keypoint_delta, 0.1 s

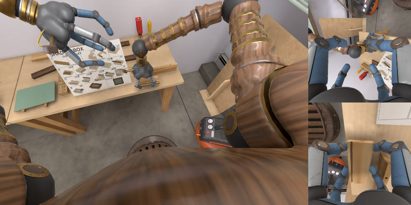R -71 696 489, -1 100 0, 49 0 87, 85, tips 0 -54 178, 55 4 178, 3 50 177, -59 -2 178. L -189 312 374, 69 71 17, -32 50 -80, 96, tips 0 57 179, 58 0 179, 0 -58 179, -58 0 178. Base. Camera 745, 0 91 42, 100 0 0

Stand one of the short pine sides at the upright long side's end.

R501453496503500514475500494t500512497i484486495m494490497r510506499 L493504519505489512498509477t500489500i488500500m500512500r511500500 B500500500
